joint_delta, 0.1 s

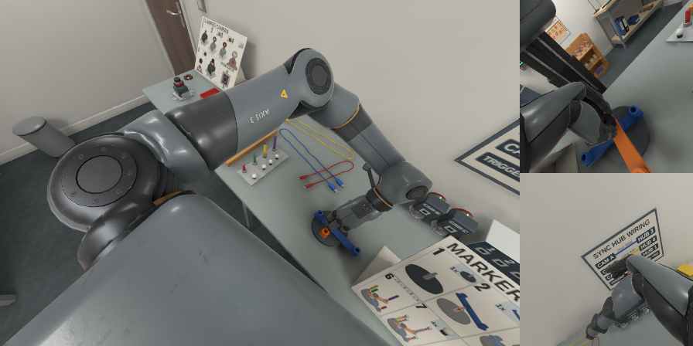R joints 6 68 38 126 -108 78 -82, 494 -275 500, 59 67 -45, 70 -70 -12, 96, tips 17 -13 122, 29 106 123, 6 107 125, -18 107 121. L joints 96 13 -117 68 -43 83 30, 390 -48 84, 0 1 -100, 90 -43 0, 21, tips 18 -26 123, 25 -63 124, 6 -66 124, -14 -43 56. Torso joints 744. Base. Head 37 57. Camera 106 43 635, 43 33 -84, 61 -79 0

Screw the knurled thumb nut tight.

R499499501500500500498500 L514474499489471525444485t499472490i499514495m500516493r500500500 B500500500
